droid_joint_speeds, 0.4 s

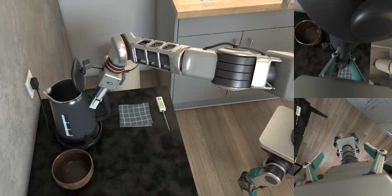R joints 137 11 -85 100 -86 116 -126, 345 11 1185, 0 0 -100, 0 -100 0, 144. L joints -66 135 48 54 113 -66 -111, 759 641 930, 35 33 -87, 65 -76 -2, 15. Torso joints 243. Camera 178 1083 1690, 42 -54 -73, -80 -60 -1

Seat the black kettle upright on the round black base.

[-0.02, 0.00, 0.02, 0.01, -0.02, 0.01, 0.01, 0.00, -0.01, -0.01, 0.02, 0.01, -0.02, 0.00, 0.00, 1.00, 0.002]
